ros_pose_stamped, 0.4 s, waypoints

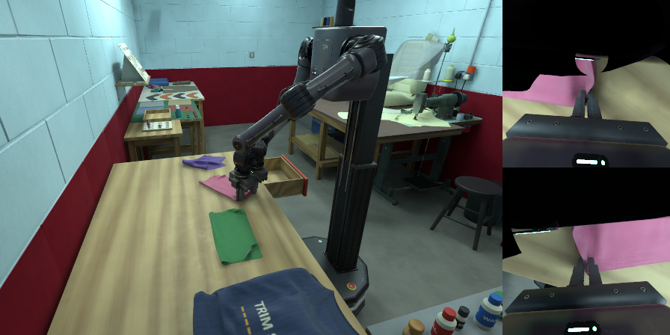R 420 7 814, 8 -6 -99, 54 -84 9, 8. L 495 61 816, 6 -15 -99, -54 83 -16, 4. Base. Camera 689 1115 1463, -21 -88 -42, -97 23 0
right_pose: {position: {x: 0.4198, y: 0.0075, z: 0.8143}, orientation: {x: 0.958, y: 0.283, z: 0.032, w: 0.040}}
right_gripper: {position: 0.0080}
left_pose: {position: {x: 0.4946, y: 0.0612, z: 0.8164}, orientation: {x: -0.280, y: 0.956, z: -0.081, w: 0.008}}
left_gripper: {position: 0.0044}
base: {forward: 0.0000, left: 0.0000, turn_left: 0.000}

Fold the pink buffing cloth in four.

right_pose: {position: {x: 0.4202, y: 0.0063, z: 0.8240}, orientation: {x: 0.955, y: 0.287, z: 0.041, w: 0.056}}
right_gripper: {position: 0.0055}
left_pose: {position: {x: 0.4955, y: 0.0616, z: 0.8231}, orientation: {x: -0.288, y: 0.954, z: -0.079, w: 0.001}}
left_gripper: {position: 0.0062}
base: {forward: 0.0001, left: -0.0001, turn_left: -0.001}
